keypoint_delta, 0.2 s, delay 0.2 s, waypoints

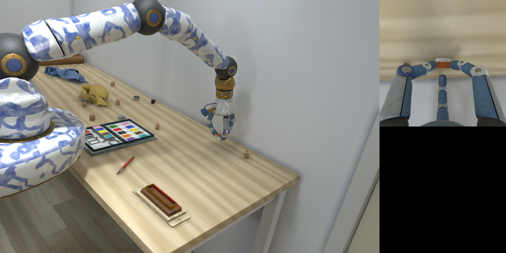R 177 460 1032, 12 99 10, -16 -8 98, 31, tips 0 -24 147, 21 13 146, -19 10 146. Base. Camera 517, 5 40 92, 99 -12 0

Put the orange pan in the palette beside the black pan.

R448491494493499498510501490t500502499i498497499m500500500 B500500500
